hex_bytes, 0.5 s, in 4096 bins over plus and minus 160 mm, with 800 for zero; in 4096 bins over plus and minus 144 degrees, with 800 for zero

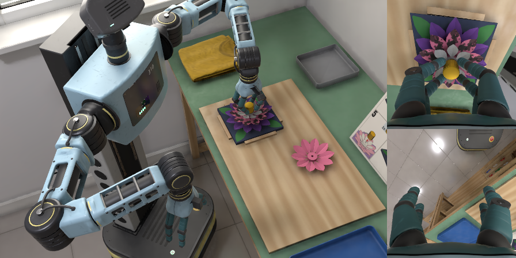R -128 1053 592, 0 100 0, 44 0 90, 112, tips 19 -66 131, 19 66 131, -19 66 131, -19 -66 131. L 73 1167 1086, 0 100 0, -91 0 -41, 20, tips 19 18 131, 19 -18 131, -19 -18 131, -19 18 131. Base. Camera 1250, -8 76 65, 99 10 0

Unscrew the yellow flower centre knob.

8008008008008008000008008008008008008008008008008008008008027FE801800800B7DD2C800800800800800800800800800800800800800800800
